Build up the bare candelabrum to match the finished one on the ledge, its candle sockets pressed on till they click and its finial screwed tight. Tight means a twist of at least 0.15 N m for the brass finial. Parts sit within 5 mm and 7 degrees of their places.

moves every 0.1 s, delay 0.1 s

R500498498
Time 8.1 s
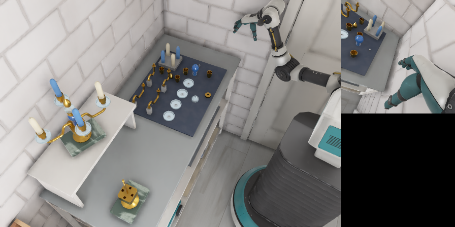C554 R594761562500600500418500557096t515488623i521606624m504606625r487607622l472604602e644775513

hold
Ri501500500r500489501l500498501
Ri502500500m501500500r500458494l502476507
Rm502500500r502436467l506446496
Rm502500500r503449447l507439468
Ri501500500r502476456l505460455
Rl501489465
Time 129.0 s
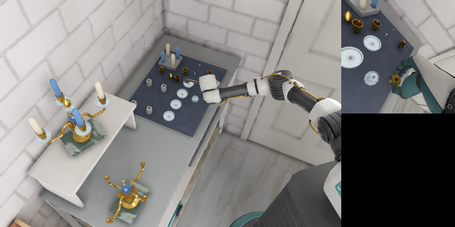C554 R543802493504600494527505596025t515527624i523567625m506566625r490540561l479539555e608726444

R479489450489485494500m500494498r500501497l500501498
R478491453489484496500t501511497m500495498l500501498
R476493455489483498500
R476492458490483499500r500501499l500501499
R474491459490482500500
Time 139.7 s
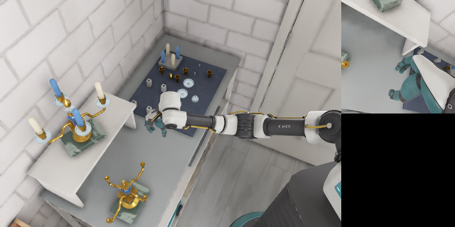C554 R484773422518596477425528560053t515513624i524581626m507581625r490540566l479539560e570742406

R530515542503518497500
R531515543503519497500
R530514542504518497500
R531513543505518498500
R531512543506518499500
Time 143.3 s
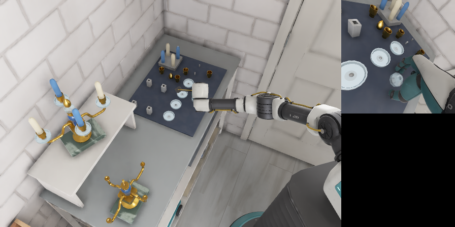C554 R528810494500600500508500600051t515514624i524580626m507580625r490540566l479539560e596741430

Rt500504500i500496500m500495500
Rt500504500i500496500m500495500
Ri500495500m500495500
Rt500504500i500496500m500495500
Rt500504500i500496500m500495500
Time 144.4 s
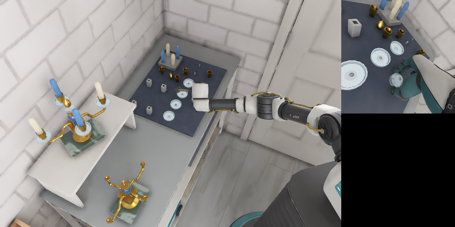C554 R528810494500600500508500600031t515523624i523570626m506569625r490540565l479539559e596741430

R496478492499498500500r500500497l501501498
R489476479497495498500l501501498
R481478467494492497500i499494499r500500497l501501498
R475482458492488496500r500501497l500500498
R471485454492486497500
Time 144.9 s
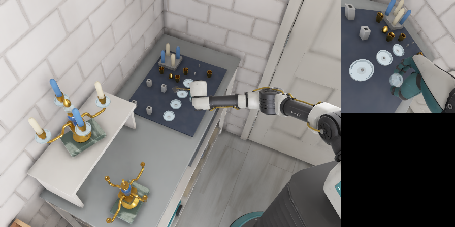C554 R524802487502600496502504600030t515523624i524569625m506568625r490540561l479540555e598738434

R471486453492485497500t500512498r500501497l500500498
R471486452492484498500
R472485453493484498500
R472485453493483499500r500501499l500501498
R471483453493483500500
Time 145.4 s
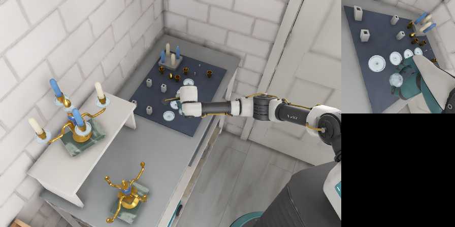C554 R510796465509598485478517596030t515523624i524569625m506568625r490541557l479540552e591741427

R471482454494483500500
R472481455495482500500r499501499
R471480454495482501500
R472478454496482502500
R473477456497482503500
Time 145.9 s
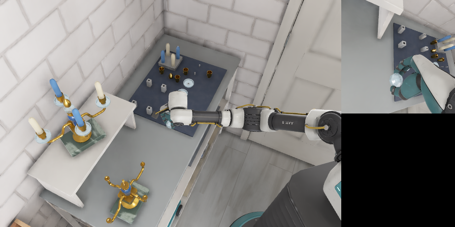C554 R494786438517596478447528580030t515523624i524569625m506568625r490543556l478541551e579744414

R474476456497482503500
R474475455497481504500
R475474455498481504500
R476472456499482505500
R477471456499482505500
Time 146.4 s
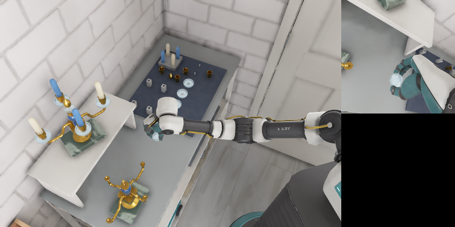C554 R479774414519596480422527556030t515523624i524569625m506568625r490543556l478541551e567742400

R477471455500481505500
R478470455501482506500
R479470455501482506500
R481469456502482507500
R482469455503482507500
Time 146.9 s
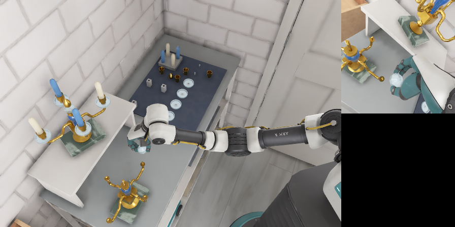C554 R466760391516598486405519527030t515523624i524569625m506568625r490543556l478541551e557736385

R483470455503483507500
R484471454504482508500
R485473455504483508500
R487481459504485507500
R491492466504488506500
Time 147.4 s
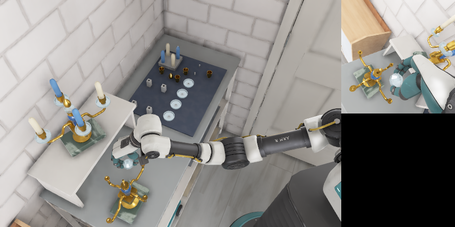C554 R456746368506600496400506495030t515523624i524569625m506568625r490543556l478541551e551728369

R495504478503492504500t502512498
R499509490501496502500
R501508498
R502503500
hold
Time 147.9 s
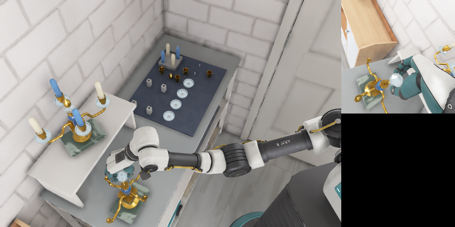C554 R453747358500600500402500482030t515523625i524569625m506568625r490543556l478541551e551727363

hold
hold
R501499499
R499500500
R499501501
R500502501
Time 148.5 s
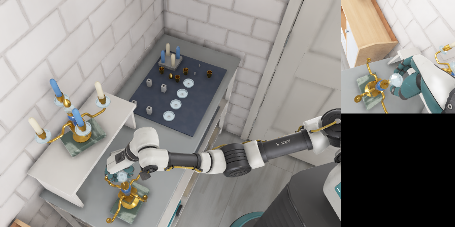C554 R453748358500600500402500483030t516523625i524569625m506568625r490543556l478541551e551727363

R502504500
R502504499
R502503499
R502502499
R502501499
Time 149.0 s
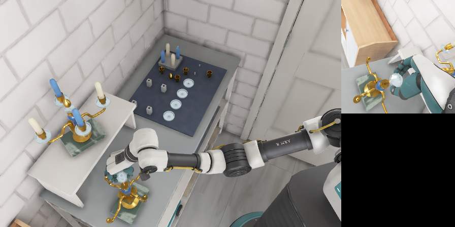C554 R452751359500600500402500483030t516523625i524569625m506568625r490543556l478541551e551728364

R501500499t500512497m500495498
R501500499
R502500499
R502501499
R502501499
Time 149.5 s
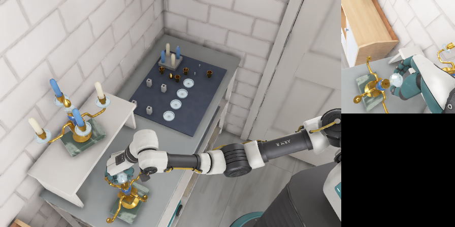C554 R452752359500600500402500483030t515523624i524569625m506568625r490543556l478541551e551728364

R501501499
hold
hold
R502497499
hold
hold
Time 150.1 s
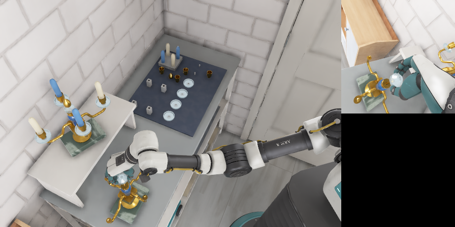C554 R452753359500600500402500483030t515523624i524569625m506568625r490543556l478541551e552729364

R502504499
R501511499
R501518500
R502521500
R502517500
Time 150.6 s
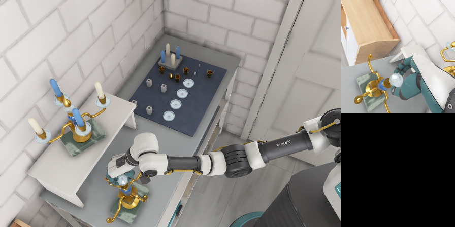C554 R452758359500600500402500483030t515523624i524569625m506568625r490543556l478541551e552730364

R501508499
R502501499
R502499499
hold
hold
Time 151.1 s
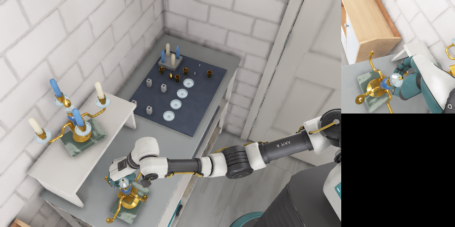C554 R452763359500600500402500483030t515523624i524569625m506568625r490543556l478541551e554732364

Rt501506499i499497499m500497499
Rt501500500i500499500m500499500
Rt500498500i500502500m500502500
Rt500496500i500504500m500504500
Rt500490500i500512500m500512500r500499502l500499501
Ri500510500r501497503l501498505
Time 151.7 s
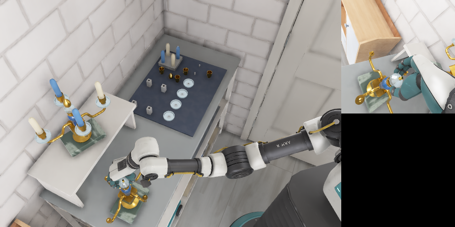C554 R452763359500600500402500483035t515520624i524571625m506570625r490543556l478541551e553732364

Rt500495500m500507500r500498506l500499504
Rr500499504
Rt500501500r500500503l501499504
Rr500500502l501499504
Rr500500502l501499504
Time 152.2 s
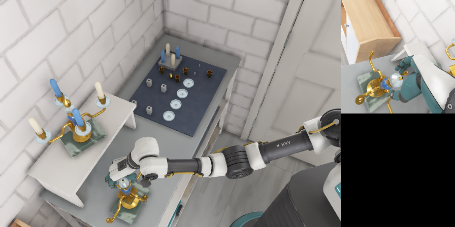C554 R452763359500600500402500483052t515513624i524581625m506580625r490540561l478540556e553732364

Rr500500502
R501494500r500500502
R502487500r500500502
R502477499r500500502
R502467499
